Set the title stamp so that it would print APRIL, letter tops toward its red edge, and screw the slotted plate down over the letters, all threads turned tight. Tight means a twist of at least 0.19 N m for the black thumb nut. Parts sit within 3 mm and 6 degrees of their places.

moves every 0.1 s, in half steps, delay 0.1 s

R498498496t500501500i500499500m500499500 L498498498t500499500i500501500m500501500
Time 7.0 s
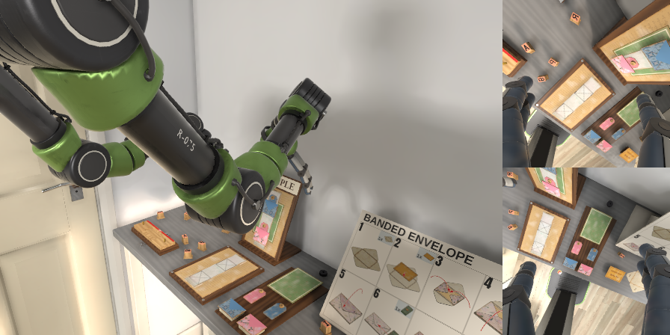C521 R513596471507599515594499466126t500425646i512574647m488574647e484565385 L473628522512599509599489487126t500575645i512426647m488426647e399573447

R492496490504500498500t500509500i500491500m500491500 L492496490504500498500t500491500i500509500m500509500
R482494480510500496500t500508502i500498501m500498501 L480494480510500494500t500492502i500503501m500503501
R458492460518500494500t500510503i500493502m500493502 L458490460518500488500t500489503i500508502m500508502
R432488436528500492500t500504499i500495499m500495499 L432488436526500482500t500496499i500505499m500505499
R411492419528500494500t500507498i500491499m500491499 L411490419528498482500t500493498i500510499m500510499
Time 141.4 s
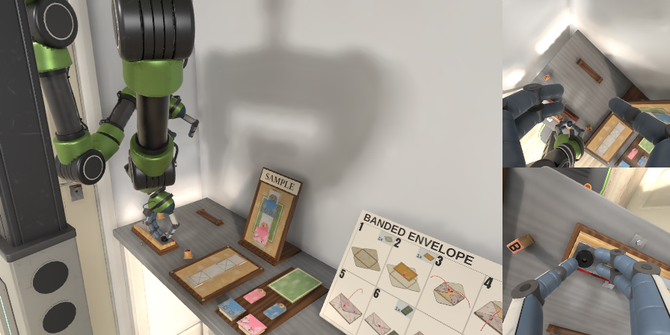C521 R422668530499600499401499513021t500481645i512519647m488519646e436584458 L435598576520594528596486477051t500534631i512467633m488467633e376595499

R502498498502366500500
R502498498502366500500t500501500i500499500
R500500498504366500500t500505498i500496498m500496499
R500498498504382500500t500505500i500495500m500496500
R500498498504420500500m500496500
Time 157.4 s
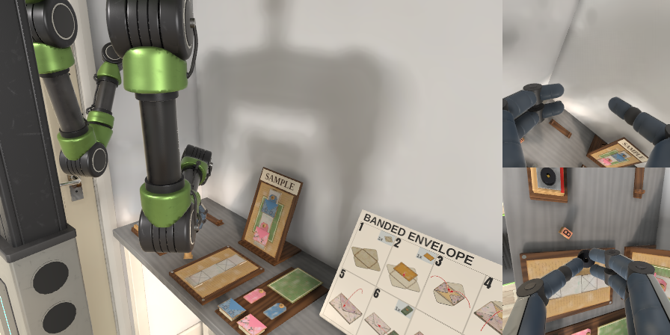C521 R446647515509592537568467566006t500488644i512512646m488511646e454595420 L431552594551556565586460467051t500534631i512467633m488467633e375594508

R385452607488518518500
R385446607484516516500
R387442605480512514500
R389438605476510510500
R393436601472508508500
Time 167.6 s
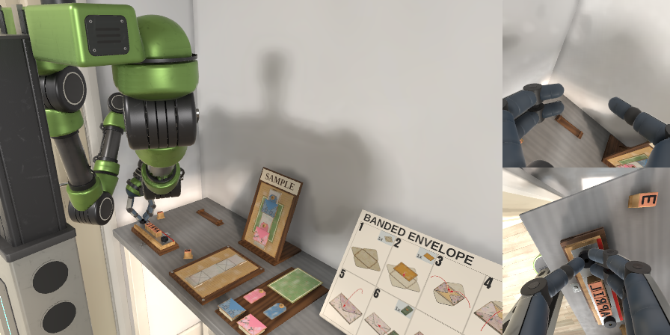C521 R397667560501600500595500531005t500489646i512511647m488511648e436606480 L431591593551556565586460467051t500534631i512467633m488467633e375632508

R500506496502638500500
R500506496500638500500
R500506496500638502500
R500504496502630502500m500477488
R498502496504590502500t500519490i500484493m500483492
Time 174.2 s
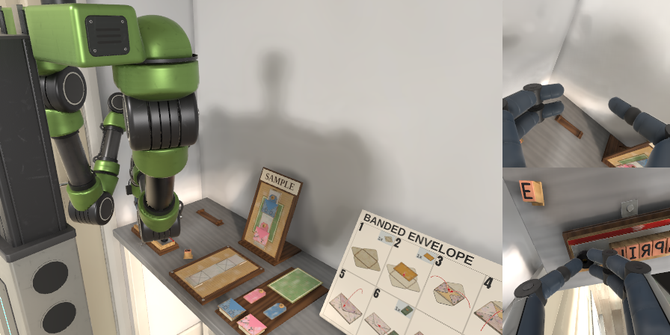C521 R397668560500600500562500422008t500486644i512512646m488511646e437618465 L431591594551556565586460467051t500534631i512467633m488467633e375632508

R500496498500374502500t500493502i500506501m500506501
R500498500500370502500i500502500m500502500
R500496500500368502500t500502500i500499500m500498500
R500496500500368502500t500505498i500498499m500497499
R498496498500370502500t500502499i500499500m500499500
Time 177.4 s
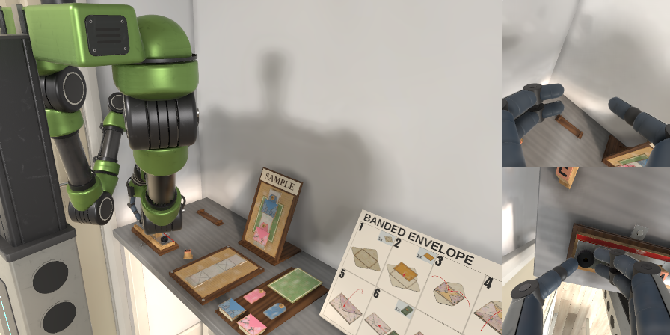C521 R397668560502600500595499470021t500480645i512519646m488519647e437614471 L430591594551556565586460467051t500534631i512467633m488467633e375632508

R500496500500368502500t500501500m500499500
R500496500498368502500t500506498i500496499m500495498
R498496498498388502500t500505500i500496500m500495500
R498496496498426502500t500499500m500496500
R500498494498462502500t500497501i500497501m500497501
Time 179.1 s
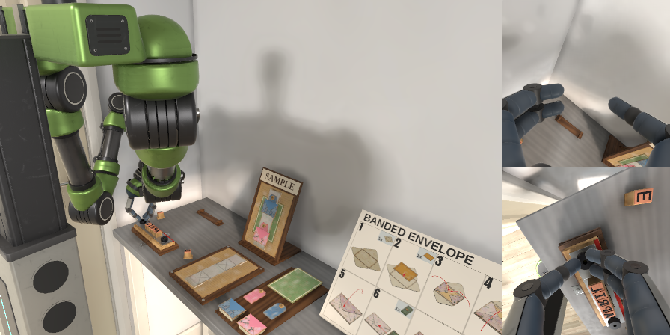C521 R397668560501600501597499523006t500486644i512508646m488511647e437608479 L431591594551556565586460467051t500534631i512467633m488467633e375632508

R498502492500638502500t500505499i500494498
R496502494500638502500t500506498i500494497m500492497
R496502494502638502500i500493497
R496502496502616502500i500494497
R494498496504570502500t500502499i500500499m500498498
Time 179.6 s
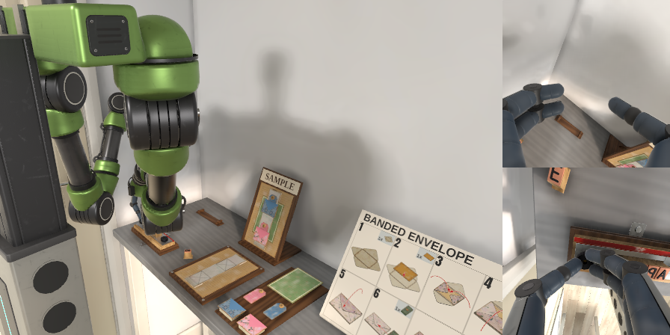C521 R398668560501600499570499428006t500486644i512508646m488511647e437618465 L431591593551556565586460467051t500534631i512467633m488467633e375632508

R494498498502508502500t500497501i500508500m500505500
R496498498502444500500t500494501i500511500m500508500
R498498498500400500500i500510500
R500496498500378500500t500495501i500506500
R500496500500370502500t500498501i500502500
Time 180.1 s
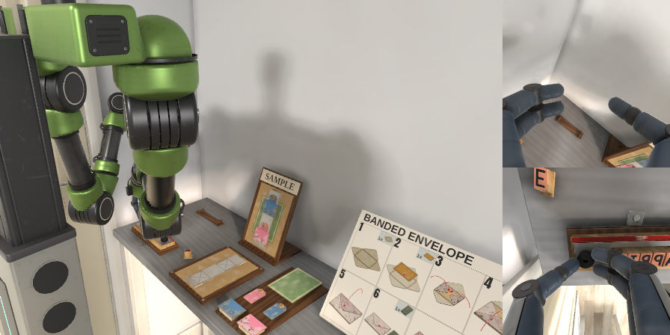C521 R397668560501600500582499443019t500481645i512518646m488518647e437616468 L430591594551556565586460467051t500534631i512467633m488467633e375632508

R500496500500368502500
R500496500500368504500t500501500m500499500
R500496500500368502500t500507498i500496499m500494499
R500496498500388502500t500506500i500496500m500495500
R498496496498426502500m500495500
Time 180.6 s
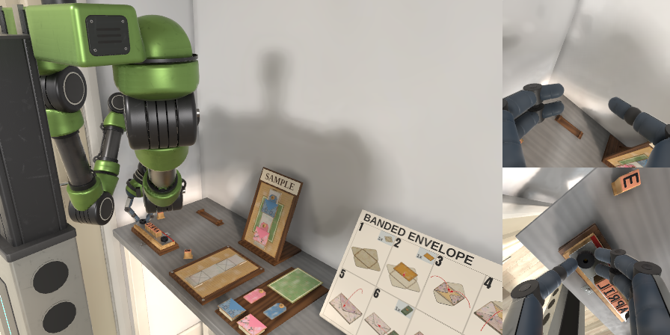C521 R397668560501600501592499538016t500483645i512517646m488516646e435601484 L430591594551556565586460467051t500534631i512467633m488467633e375632508

R500498494498464500500t500497501i500497501m500496501
R502502496498486500500i500496500m500495500
R502502496500496500500i500496500m500495500
Ri500495500m500494500
Rm500494500
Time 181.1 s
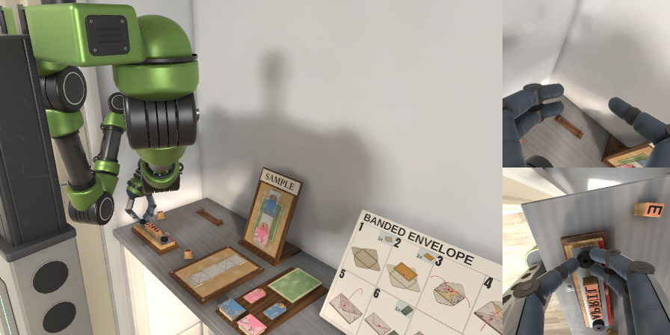C521 R397668560500600500580500560013t500481646i512512646m488511647e434597488 L431591593551556565586460467051t500534631i512467633m488467633e375632508

Ri500495500m500494499
Ri500495500
Ri500498500
R498504496500522500500t500511496i500493497m500490496
R498504496500564500500t500520491i500486493m500483492
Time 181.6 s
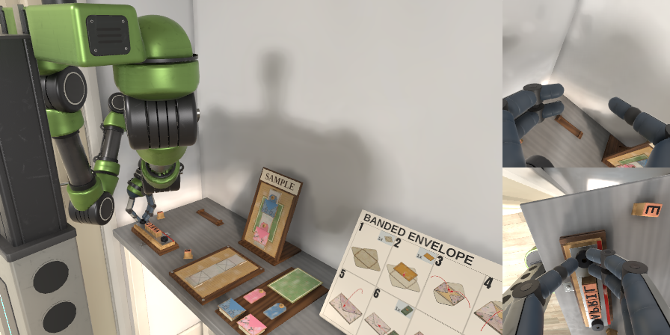C521 R397668560500600500582499557008t500483645i512508647m488509648e434597488 L431591594551556565586460467051t500534631i512467633m488467633e375632508

R498504494500604500500t500525487i500481489m500477488
R496502494500628502500
R496502494502636502500
R496502496502638502500
R496504496502638502500i500481490
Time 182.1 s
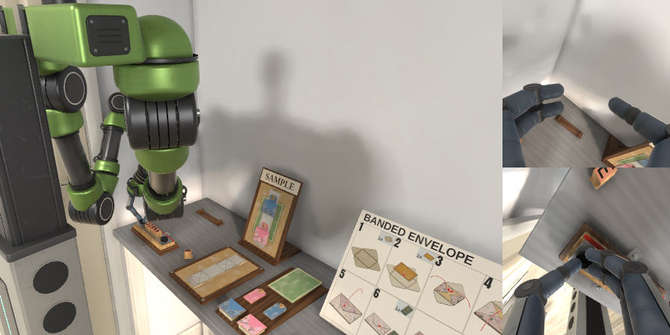C521 R398668560501600500596498472006t500485644i512508647m488509647e437614472 L431591593551556565586460467051t500534631i512467633m488467633e375632508

R496502498502638502500
R496502498504616502500t500521489i500483490m500479489
R496500500504570502500t500512495i500493495m500490494
R496498500504510502500t500500499i500505499m500504498
R496498500502446502500t500495501i500510500m500509499
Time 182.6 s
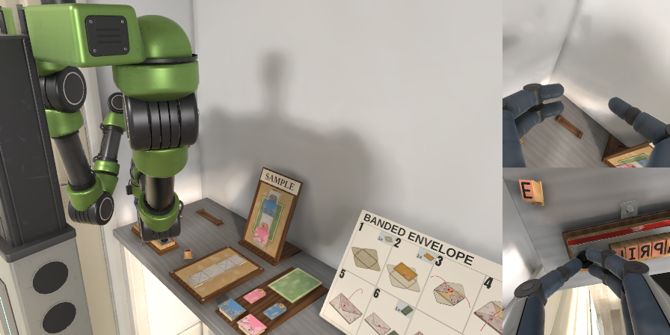C521 R397668560500600500557499418006t500486644i512510646m488510647e436619464 L431591593551556565586460467051t500534631i512467633m488467633e375632508

R498496500502400500500t500493502i500510501m500509500
R500496500502378500500t500493503
R500496500500370502500i500503500m500503500
R500496498500368502500t500499500
R500496500500368502500t500503499i500498500m500499500
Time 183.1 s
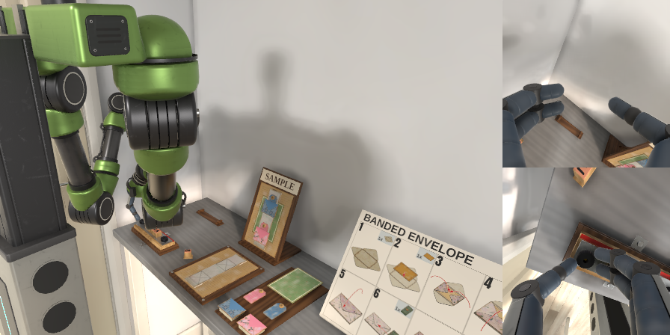C521 R397668560501600500599499489022t500479646i512519646m488519646e437612474 L431591593551556565586460467051t500534631i512467633m488467633e375632508

R500496498500368502500t500507498i500495499m500496499
R498494498498386502500t500505500i500495500m500496500
R498494496498426502500t500499500i500496500m500496500
R500498496498464502500i500496501m500497501
R502502496500488500500i500496500m500496500
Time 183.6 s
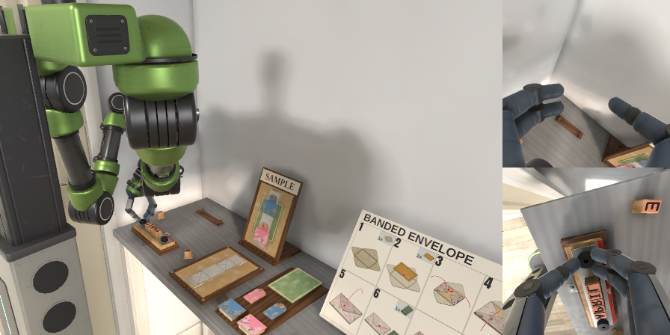C521 R397668560500600500581500558014t500482645i512513647m488514646e434598487 L430591594551556565586460467051t500534631i512467633m488467633e375632508

R502502496500496500500i500495500m500496500
R500502496i500495500m500495500
Ri500499500m500496500
Rm500495500
Ri500501499m500494499
hold
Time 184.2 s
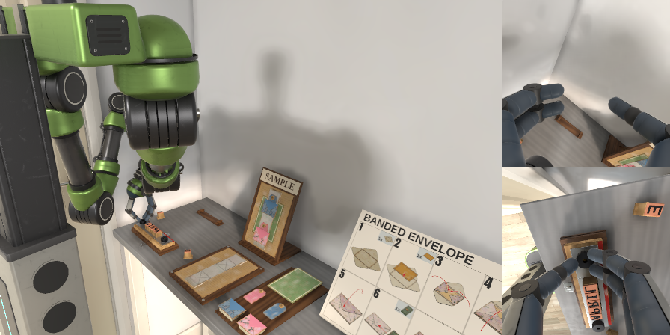C521 R397668560500600500580500559012t500481645i512511647m488510647e434597488 L431591593551556565586460467051t500534631i512467633m488467633e375632508

R498502496500522500500t500504499i500496499m500495498
R498502496500564500500t500506498i500494498m500494497
R498502496500604500500t500506498i500494498m500493497
R498502494500628500500t500505498i500495498
R498502494502636502500t500505499i500495498m500492497
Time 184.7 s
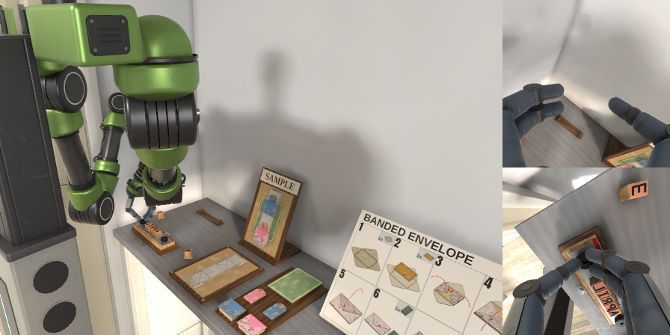C521 R397668560501600500599499513006t500485644i512508646m488510647e436607479 L431591593551556565586460467051t500534631i512467633m488467633e375632508

R498502494502638502500t500505499i500494498m500491497
R496502494502638502500t500506498m500490496
R496502496502638502500i500493497
R496500498502616502500i500494497m500491496
R494498498504570502500t500502500i500500499m500497498
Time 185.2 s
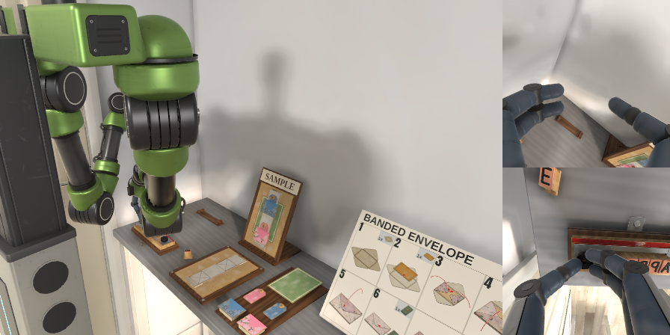C521 R397668560501600499564499423006t500486644i512508646m488510647e436618465 L431591593551556565586460467051t500534631i512467633m488467633e375632508

R496496498502508502500t500497501i500507500m500505499
R496496498502444500500t500494502i500510501m500508500
R498498498500400500500i500510501m500508500
R500498500502378500500i500506501
R500496500500370502500i500502500m500502500
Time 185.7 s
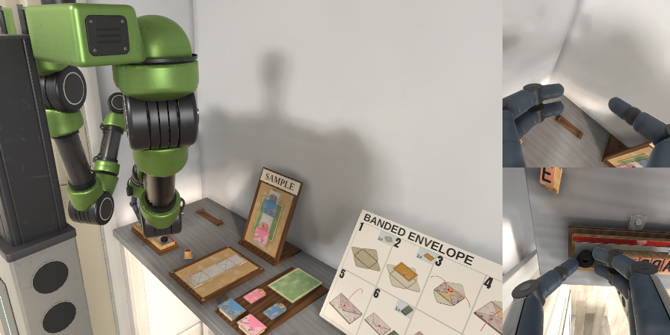C521 R397668560501600500587499451020t500481646i512519647m488518646e437616468 L430591594551556565586460467051t500534631i512467633m488467633e375632508

R500496500500368502500
R500496500500368502500t500502499i500498499m500499500
R500496498500368502500t500506498i500495499m500496499
R498496498498388502500t500505500i500495500m500495500
R498494496498426502500t500499500
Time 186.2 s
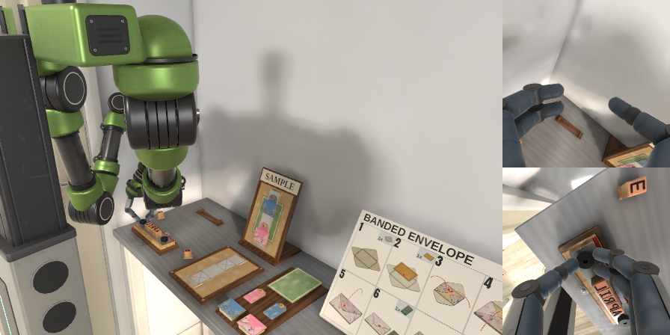C521 R397668560501600501589499546014t500484645i512515646m488516646e435601484 L430591594551556565586460467051t500534631i512467633m488467633e375632508

R500498496498464502500t500497501i500496501m500496501
Ri500495500m500496500
R502502496500496500500i500495500m500495500
Ri500494500m500494500
Ri500494500
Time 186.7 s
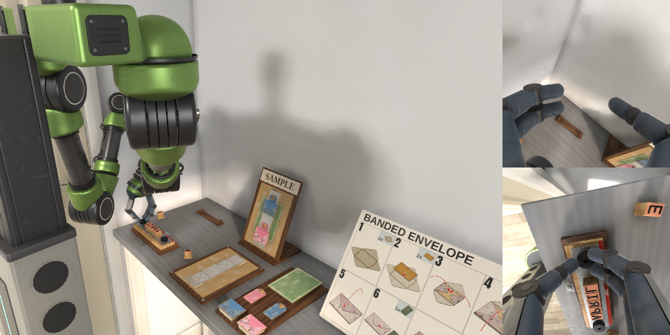C521 R397668560500600501580500560011t500481646i512510647m488510647e434597488 L431591593551556565586460467051t500534631i512467633m488467633e375632508

Ri500499500m500494500
R498502496t500509497i500493497m500493497
Rt500519492i500485492m500486492
Rt500525487i500479489m500479488
Rm500480489
R498502494500522500500
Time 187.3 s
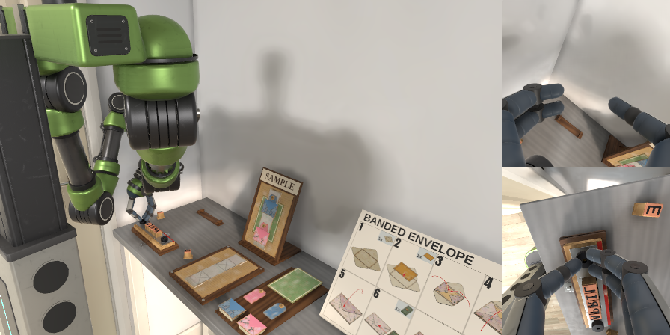C521 R397668560500600500580500560006t500486644i512509647m488509647e434597488 L431591593551556565586460467051t500534631i512467633m488467633e375632508

R498502496500564500500
R498502496500604500500
R498502496500628502500
R498502496502636502500
R498502496502638502500
